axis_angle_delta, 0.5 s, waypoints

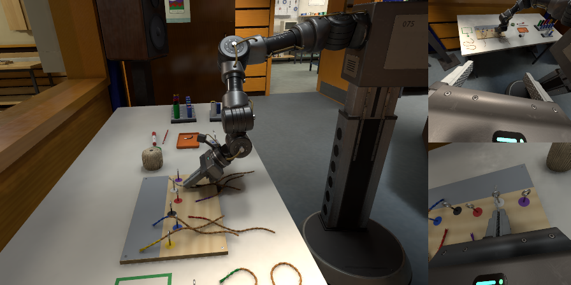R 383 -759 22, 13 -77 -63, -99 -16 -1, 3. L 540 60 457, -21 -82 -53, -96 28 -7, 110. Camera 1092 -618 492, -91 -7 -42, -6 100 -2

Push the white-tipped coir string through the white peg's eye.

right position: 0.1 -1.5 0.4; rotation: 0.01 -0.02 1.00 2.2; gripper: 3.2
left position: 0.0 0.0 0.0
